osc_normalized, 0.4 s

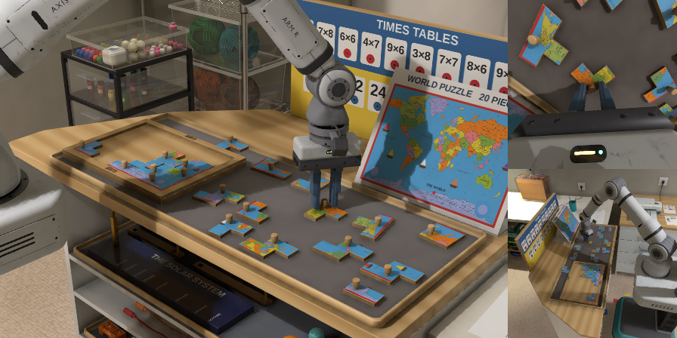R 566 -287 28, 0 1 -100, -84 54 1, 22. Base. Camera -355 -1034 667, 63 64 -44, 71 -71 0

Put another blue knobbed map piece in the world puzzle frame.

[0.000, 0.000, 0.000, 0.000, 0.000, -0.007, 0.89, 0.000, 0.000, 0.000]
